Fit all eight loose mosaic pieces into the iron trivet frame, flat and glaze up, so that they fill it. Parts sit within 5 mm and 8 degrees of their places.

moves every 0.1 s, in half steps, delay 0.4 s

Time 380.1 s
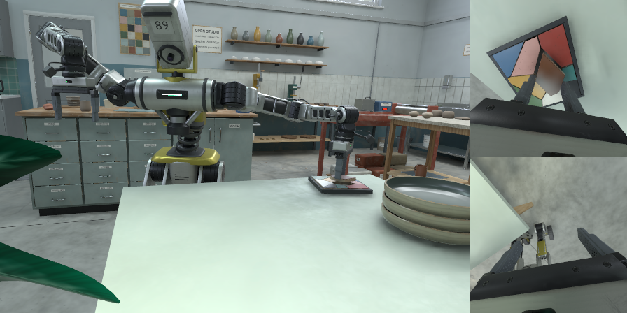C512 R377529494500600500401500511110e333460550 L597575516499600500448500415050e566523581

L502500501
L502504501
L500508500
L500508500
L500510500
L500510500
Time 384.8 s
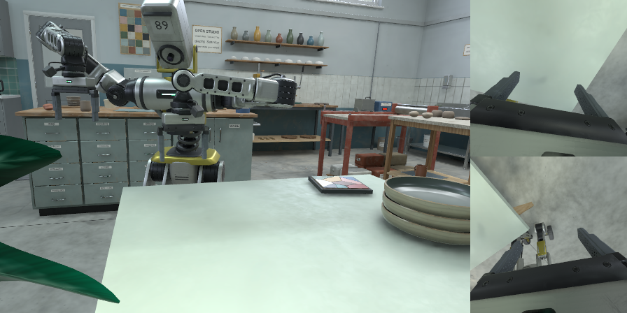C512 R377529494500600500401500511110e333460550 L465552466500600500407500464109e534503484

hold
hold
hold
hold
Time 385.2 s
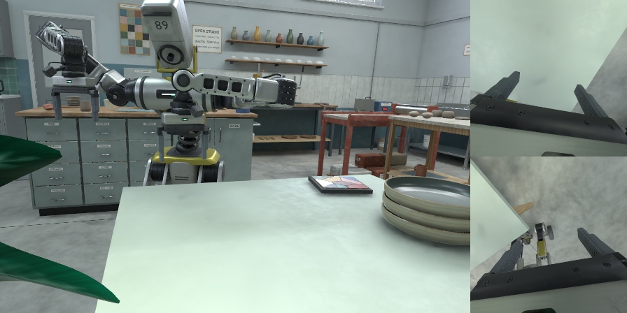C512 R377529494500600500401500511110e333460550 L465552466500600500407500464109e534503484

hold
hold
hold
hold
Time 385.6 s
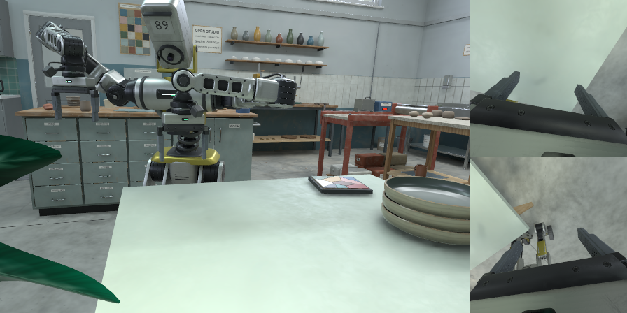C512 R377529494500600500401500511110e333460550 L465552466500600500407500464109e534503484

done
